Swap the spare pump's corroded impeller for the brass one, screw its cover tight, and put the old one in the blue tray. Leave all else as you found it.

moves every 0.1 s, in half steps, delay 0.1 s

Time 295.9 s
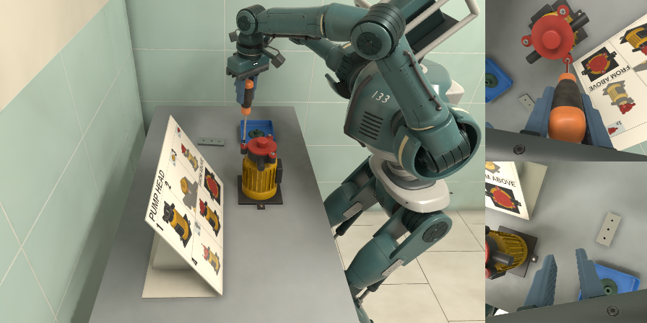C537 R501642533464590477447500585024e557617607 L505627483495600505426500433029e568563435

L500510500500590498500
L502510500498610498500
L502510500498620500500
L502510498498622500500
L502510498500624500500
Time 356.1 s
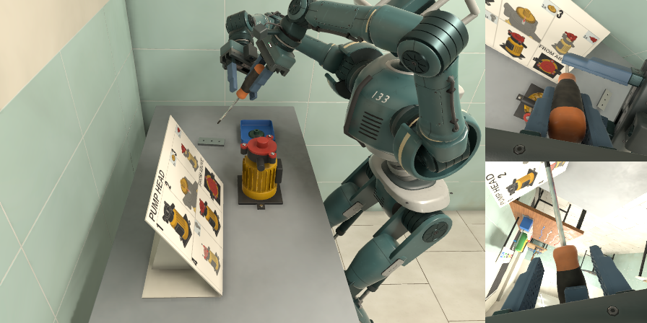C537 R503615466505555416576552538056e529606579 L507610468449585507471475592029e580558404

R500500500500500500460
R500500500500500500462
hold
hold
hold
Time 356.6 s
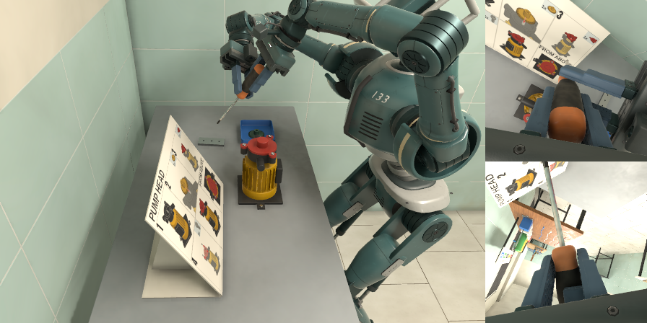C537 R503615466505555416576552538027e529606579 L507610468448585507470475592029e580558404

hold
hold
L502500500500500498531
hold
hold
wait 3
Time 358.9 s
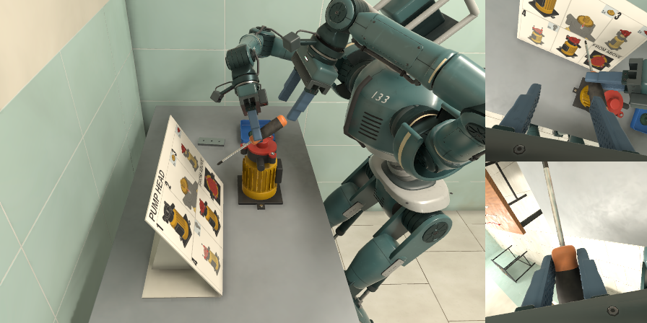C537 R515641441522574436494566575027e516612547 L527605421461592504483488598060e600576366

R532590420512430557500 L523532385491510491500e538562449
R530590424510434555500 L523532385491510491500e539560457
R525594432510438553500 L525530384491512489500e539558463
R521600441508442549500 L523528391493510489500e532554470
R516606449509444545500 L519526405493508491500e526544478
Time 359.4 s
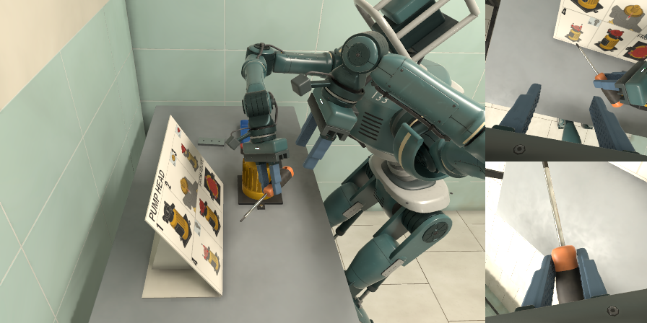C537 R522663423515588456429541558027e517615522 L533613394469595502493496600060e609590356

R514608455507448543500 L513518433494506494500
R513608457507452541500 L507508464496504498500
R511604465505460533500 L501502486
R506596476504474522500 L500500496
R501580488501486512500
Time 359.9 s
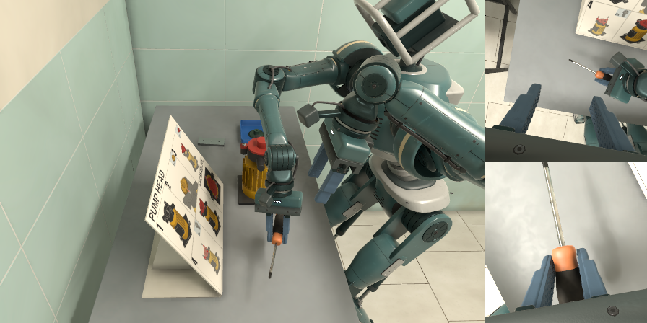C537 R526694410498595468401503516027e524626500 L536617378474596500498500600060e613597353

R500558496
R498540500
R500530502
R500520500
R500512500
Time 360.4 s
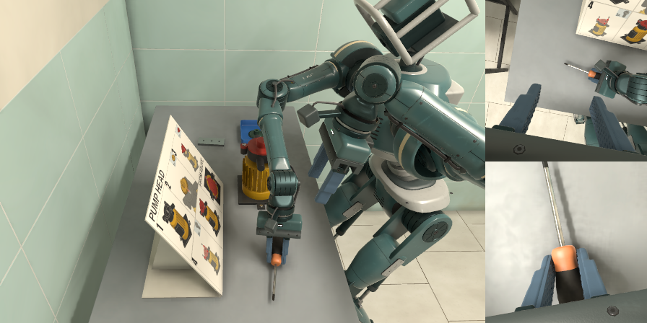C537 R526707409496595468401500512027e526633499 L536617378474596500498500600060e613597353

hold
hold
R498504500
R498504500500500500529
hold
R496506502
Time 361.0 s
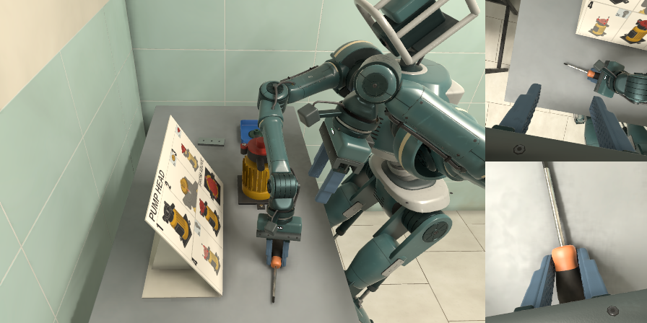C537 R527708409496595468401500512032e526633498 L537617379473596499498500600060e613597353

hold
hold
hold
R492504503
R492492505
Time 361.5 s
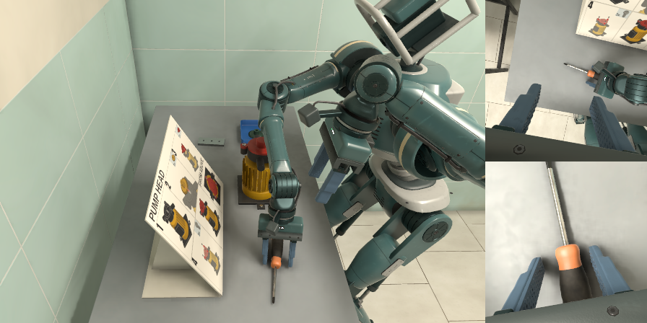C537 R527708409496594467401500512055e526633498 L537617379473596499498500600060e613597353

R493476510
R501448514
R502426520
R498410528e483436533 Le502500500
R495404534
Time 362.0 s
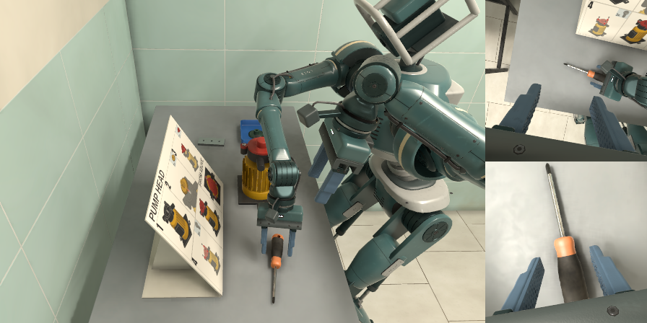C537 R526696413496594467401500512056e522623504 L536617378473596500498500600060e613597353

R493398542
R490394545
R488394545500498500500
R489402543
R492428531
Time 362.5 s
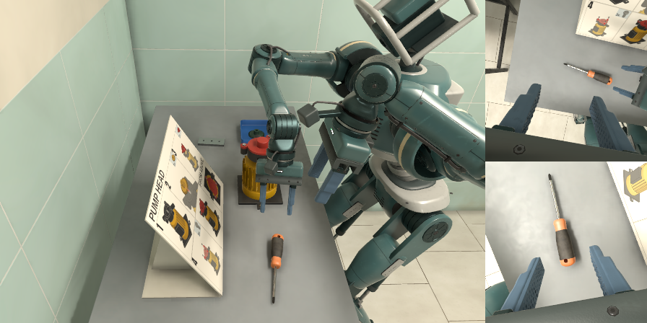C537 R524668424496594467401500512056e519607518 L536617379473596500498500600060e613597353

R494456520
R497482508502500500500
hold
hold
hold
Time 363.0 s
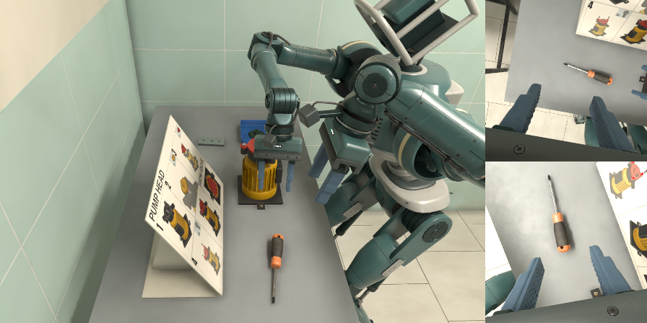C537 R523660428496595468401500512056e519604520 L537617378473596500498500600060e613597353

R500500500
hold
hold
hold
hold
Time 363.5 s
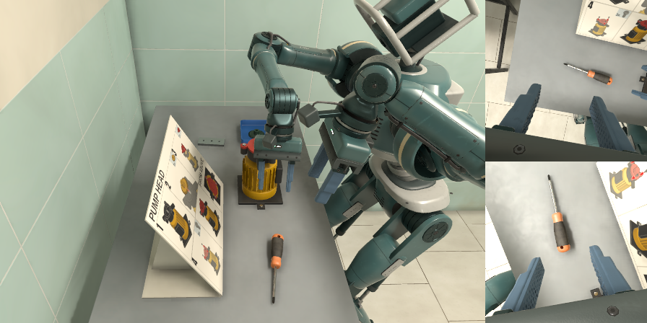C537 R523660428496595468401500512056e519604520 L536617378474596500498500600060e613597353

hold
hold
hold
hold
hold
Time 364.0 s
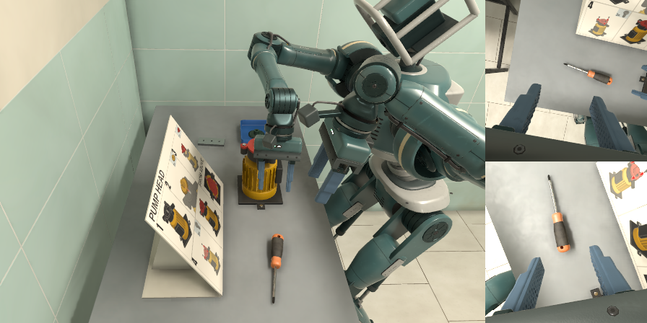C537 R523660428496595468401500512056e519604520 L536617379474596500498500600060e613597353

done
